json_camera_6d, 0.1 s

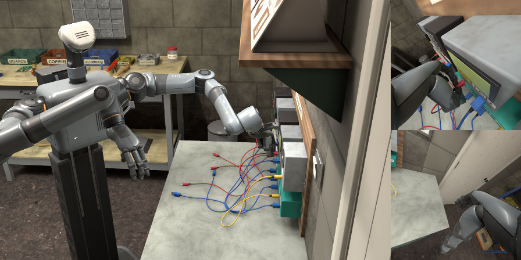R -192 111 1266, 3 89 45, 63 33 -70, 96, tips 17 -13 122, 29 106 123, 6 107 125, -18 107 121. L 292 99 1591, 23 93 28, -35 35 -87, 1, tips 27 -34 107, 25 -57 109, 6 -45 63, -14 -43 57. Base. Camera 1002, -3 -89 -45
{"right": {"position": [-0.192, 0.111, 1.266], "rotation": [0.776, -0.302, 0.554, 0.630, 0.331, -0.702], "gripper": 0.096, "thumb": [0.017, -0.013, 0.122], "index": [0.029, 0.106, 0.123], "middle": [0.006, 0.107, 0.125], "ring": [-0.018, 0.107, 0.121]}, "left": {"position": [0.292, 0.099, 1.591], "rotation": [0.906, -0.100, -0.411, -0.354, 0.351, -0.867], "gripper": 0.001, "thumb": [0.027, -0.034, 0.107], "index": [0.025, -0.057, 0.109], "middle": [0.006, -0.045, 0.063], "ring": [-0.014, -0.043, 0.057]}, "base": [0.000, 0.000, 0.000]}

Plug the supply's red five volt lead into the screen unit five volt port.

{"right": {"position": [-0.191, 0.112, 1.266], "rotation": [0.776, -0.301, 0.554, 0.630, 0.332, -0.702], "gripper": 0.096, "thumb": [0.017, -0.013, 0.122], "index": [0.029, 0.106, 0.124], "middle": [0.006, 0.107, 0.125], "ring": [-0.018, 0.107, 0.121]}, "left": {"position": [0.298, 0.099, 1.591], "rotation": [0.904, -0.142, -0.403, -0.332, 0.359, -0.872], "gripper": 0.001, "thumb": [0.028, -0.051, 0.099], "index": [0.024, -0.039, 0.097], "middle": [0.006, -0.045, 0.063], "ring": [-0.013, -0.042, 0.056]}, "base": [0.000, 0.000, 0.000]}
